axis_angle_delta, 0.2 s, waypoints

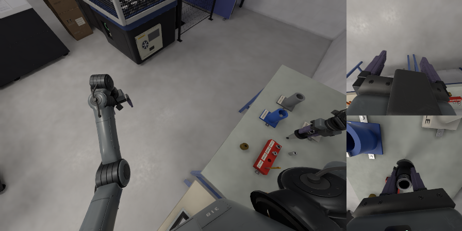R 40 -823 134, 0 1 -100, -83 -56 -1, 36. L 636 88 221, 0 0 -100, 0 -100 0, 94. Camera 215 -27 801, 38 -19 -90, -45 -89 0

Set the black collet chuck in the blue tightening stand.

right position: -0.1 -0.4 1.5; rotation: -0.96 -0.11 -0.27 0.4; gripper: 0.0
left position: 0.0 -0.2 0.0; rotation: -1.00 -0.01 -0.05 0.1
